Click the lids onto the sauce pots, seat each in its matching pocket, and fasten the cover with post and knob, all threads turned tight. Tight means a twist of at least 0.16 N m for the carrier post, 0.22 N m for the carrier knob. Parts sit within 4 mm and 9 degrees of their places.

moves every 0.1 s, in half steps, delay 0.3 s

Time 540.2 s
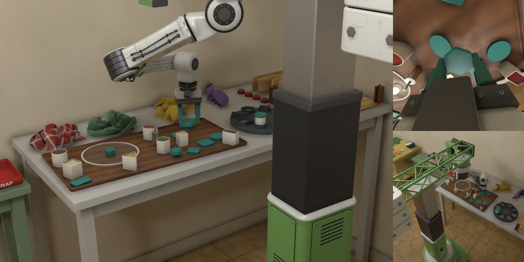C521 R487681742500600500598500517054e437606681

R438490417500510500500e493446402
R445500425498508500500e500456412
R454510436498506500500e505468427
R470516459500504500500e506482455
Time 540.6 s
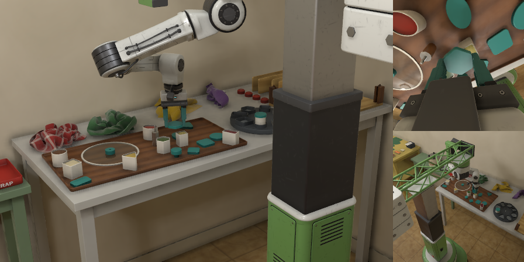C521 R474677725500600501600500510054e433596660

R484518479500502500500
R495514494
hold
R500500500
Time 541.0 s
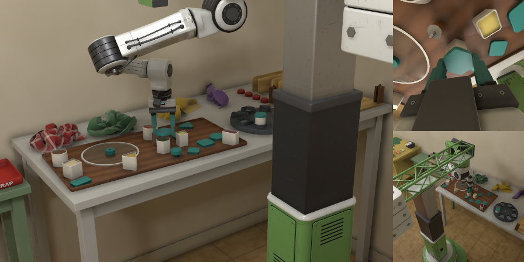C521 R466679713500600500600500506054e433589644

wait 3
R502508500
R502518500
R500524500
R498522500
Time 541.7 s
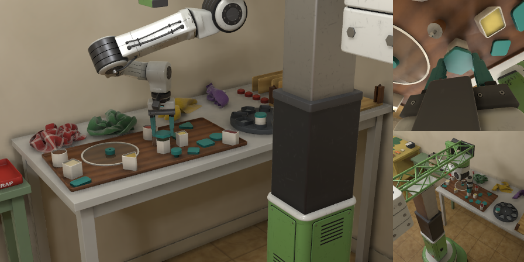C521 R465681713500600500600500506054e433589644

R500522500
R502522500
R502524500
R502528500
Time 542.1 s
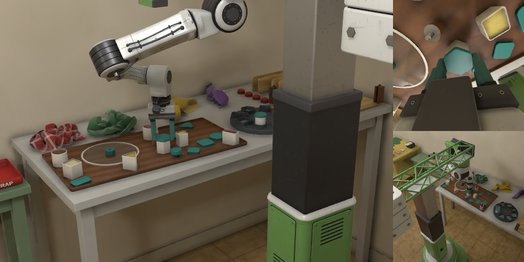C521 R465685713500600500600500506054e434592644

R502530500
R502528500
R502522500
R502512500
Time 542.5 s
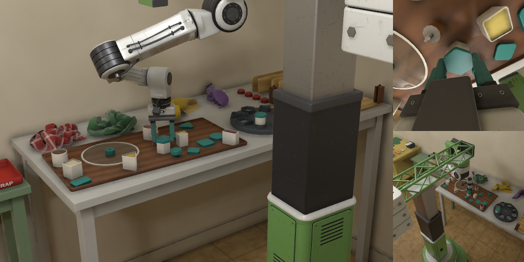C521 R465686713500600500600500506054e434593644

R502496500
R502482500
R500472500
R500476498
